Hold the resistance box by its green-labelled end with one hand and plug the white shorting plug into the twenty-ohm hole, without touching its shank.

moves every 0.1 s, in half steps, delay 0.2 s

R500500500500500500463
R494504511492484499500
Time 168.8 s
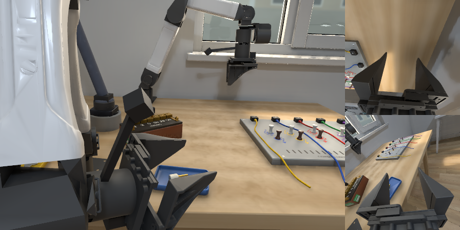C518 R514539331582520554549525416075 L559543492500600498514502599075

R489512526477462501500
R481520538459438497500
R477524543446420492500
R473528544437410487500
R465530541434404482500
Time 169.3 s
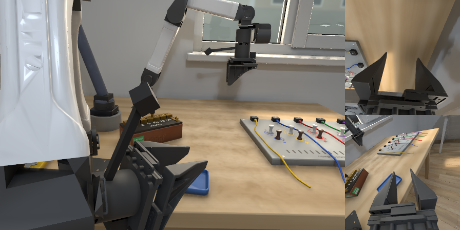C518 R514540334572527565564512424038 L559543492500600498514502599075

R463528536431402479500
R463522530427402473500
R466524520424402470500
R472530509421402465500
R478532501420400461500
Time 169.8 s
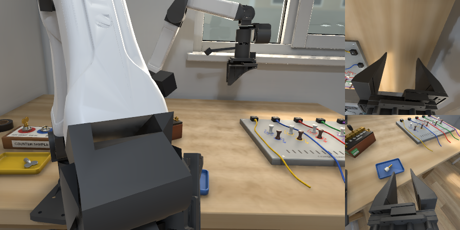C518 R510545340533552579594476477038 L559543492500600498514502599075

R485534493422400457500
R492534491424400458500
R494532492427400459500
R493528496433402461500
R488530498439400463500
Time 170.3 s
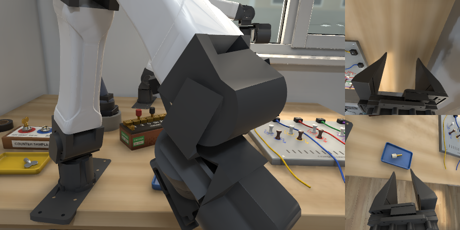C518 R508549344506574567584460537038 L559543492500600498514502599075

R489530496441400463500
R491528497442400464500
R492526497442400464500
R499524497442400464500
R504522495445404463500
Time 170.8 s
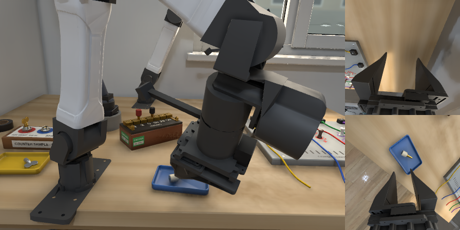C518 R506553348491591540539467586038 L559543492500600498514502599075

R508520496447406463500
R507518498452416467500
R506516500457426471500
R504514499464440475500
R503512499471452480500
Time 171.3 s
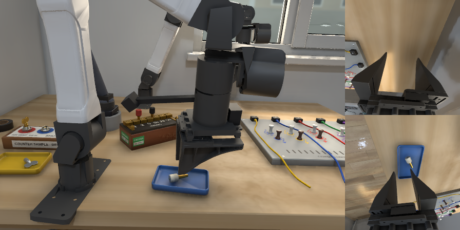C518 R506556352496599510482489598038 L559543492500600498514502599075

R503508497480466485500
R503504497
R504502495492488493500
hold
hold
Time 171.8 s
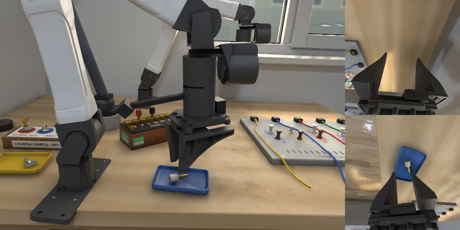C518 R505557353501600500462501593038 L559543492500600498514502599075

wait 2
R497512514506500496500
R494522530512504496500
R488538536515504501500
R484548535513504504500
R489548528
R492546518508504503500
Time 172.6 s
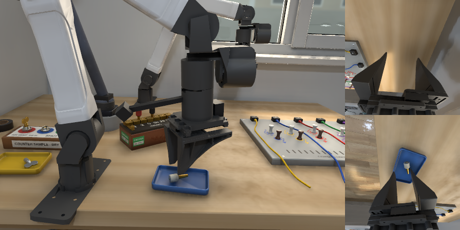C518 R504560355500600502462498592038 L559543492500600498514502599075

R495540515
R496534511504502501500
R497524509504502501500
R497518509
R497514509503502503500
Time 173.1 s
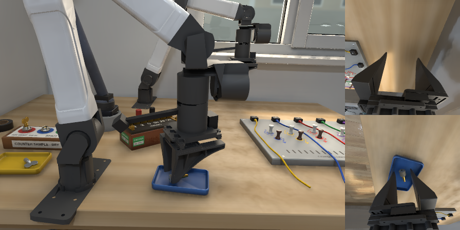C518 R502565357499600504463496593038 L559543492500600498514502599075

hold
hold
hold
hold
R499504502498502506500
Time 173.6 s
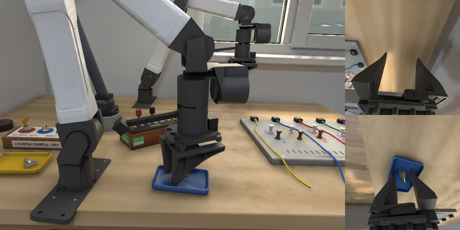C518 R502566357498600504463496593038 L559543492500600498514502599075

R501500496493504508500
R501500496491506509500
R505498497491506508500
hold
R509494499
hold
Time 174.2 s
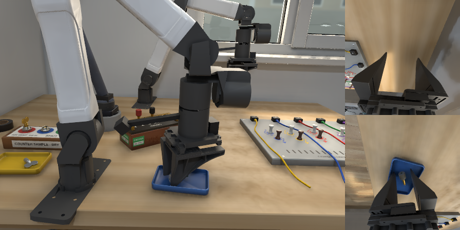C518 R501567357495600502465496594038 L559543492500600498514502599075

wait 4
R505494497497500503500
R505494497494500504500
R507494498
R509494499494500504500
R509494499
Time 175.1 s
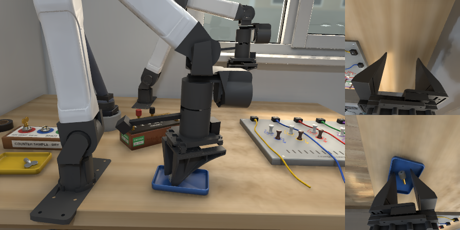C518 R502567357494600501465496594038 L559543492500600498514502599075

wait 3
R505496497
hold
hold
R505494497497500501462
hold
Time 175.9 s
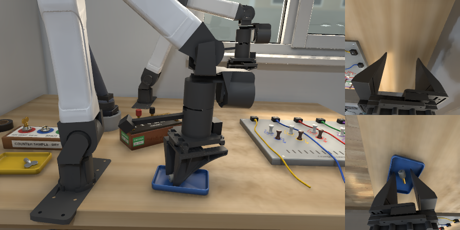C518 R502567357493600501465497594038 L559543492500600498514502599075

hold
hold
hold
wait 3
R500456500496506501500
R495422509496512501500
